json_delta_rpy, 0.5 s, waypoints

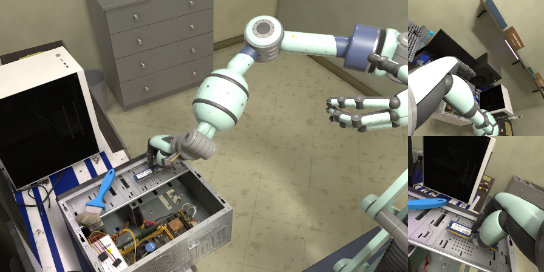R 630 -486 812, 29 -16 -94, 8 -98 19, 2, tips 15 33 124, 16 56 126, 6 44 65, -10 43 57. L 397 -108 1242, 23 -96 -18, -92 -27 27, 96, tips 15 12 123, 21 -106 124, 4 -106 125, -13 -107 122. Camera 849 216 1598, -35 -64 -68, -87 49 -1

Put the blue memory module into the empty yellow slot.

{"right": {"position": {"x": 1.9, "y": -17.7, "z": 1.3}, "rotation": {"roll": -21.3, "pitch": -2.2, "yaw": 1.0}, "grip": 0.00, "thumb": {"thumb_x": 0.0, "thumb_y": 6.4, "thumb_z": -1.7}, "index": {"index_x": 0.4, "index_y": -5.5, "index_z": -1.9}, "middle": {"middle_x": 0.0, "middle_y": -0.6, "middle_z": 1.6}, "ring": {"ring_x": 0.0, "ring_y": -0.5, "ring_z": 1.7}}, "left": {"position": {"x": 0.4, "y": -0.2, "z": -0.2}}}
